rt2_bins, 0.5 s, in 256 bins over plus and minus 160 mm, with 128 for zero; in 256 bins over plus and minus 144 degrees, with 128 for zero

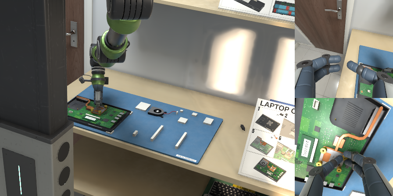R 495 110 897, 6 2 -100, 88 47 6, 1, tips 0 -11 146, 12 7 146, -12 8 147. L 461 372 1118, 71 15 -68, 18 -98 -2, 12, tips 0 15 129, 12 -14 130, -12 -14 131. Base. Camera -997 -737 1854, 82 33 -47, 41 -91 7

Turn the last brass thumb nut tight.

0 129 130 127 128 128 74 255 128 128 128 128 128 128 128 128 128 128 128 128 128 128 128 230 128 128 128 128 128 128 128 128 128 128 128 128
